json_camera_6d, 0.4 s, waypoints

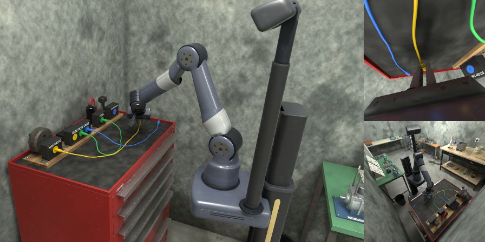R -211 4 1548, -7 45 89, -100 -6 -4, 11. Base. Camera 695, 8 -91 -41
{"arm": {"position": [-0.211, 0.004, 1.548], "rotation": [-0.038, 0.893, -0.449, -0.997, -0.063, -0.042], "gripper": 0.011}, "base": [0.000, 0.000, 0.000]}

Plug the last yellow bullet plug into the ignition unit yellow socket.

{"arm": {"position": [-0.234, -0.021, 1.486], "rotation": [0.180, 0.894, -0.411, -0.953, 0.056, -0.297], "gripper": 0.000}, "base": [0.000, 0.000, 0.000]}
